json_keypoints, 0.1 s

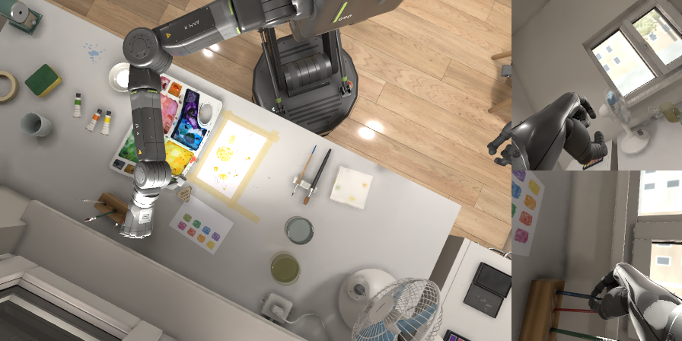R 423 -775 149, -2 -75 -66, 100 -7 5, 0, tips 15 37 124, 17 54 125, 6 45 63, -10 43 56, -22 42 51. L 550 156 322, 49 -60 -63, -47 43 -77, 15, tips 17 -26 106, 17 -68 108, 6 -44 75, -10 -40 66, -22 -39 59. Camera 463 -409 1149, -8 3 -100, 31 95 0
{"right": {"points": [424.9, -685.1, 228.5, 412.9, -774.2, 148.4, 432.8, -775.6, 149.5], "thumb": [15.3, 37.3, 123.9], "index": [16.6, 53.5, 125.1], "middle": [6.5, 45.0, 62.8], "ring": [-10.1, 43.1, 55.8], "little": [-21.8, 41.7, 51.0]}, "left": {"points": [490.6, 227.7, 397.1, 541.8, 162.9, 308.3, 558.0, 148.2, 335.1], "thumb": [16.9, -26.1, 106.4], "index": [17.1, -67.8, 107.7], "middle": [6.5, -43.5, 74.5], "ring": [-9.9, -40.4, 66.0], "little": [-21.7, -39.4, 59.0]}}

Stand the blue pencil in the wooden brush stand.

{"right": {"points": [425.1, -688.5, 214.5, 412.7, -775.9, 132.6, 433.0, -777.4, 133.6], "thumb": [17.8, 53.2, 118.0], "index": [19.2, 38.2, 118.5], "middle": [6.4, 45.1, 63.1], "ring": [-10.2, 43.4, 55.6], "little": [-21.1, 40.9, 51.8]}, "left": {"points": [490.8, 227.5, 397.1, 541.9, 162.8, 308.2, 558.2, 148.0, 335.1], "thumb": [17.1, -26.8, 106.4], "index": [16.9, -67.8, 107.6], "middle": [6.5, -43.6, 73.8], "ring": [-9.9, -40.4, 65.4], "little": [-21.5, -39.4, 59.1]}}
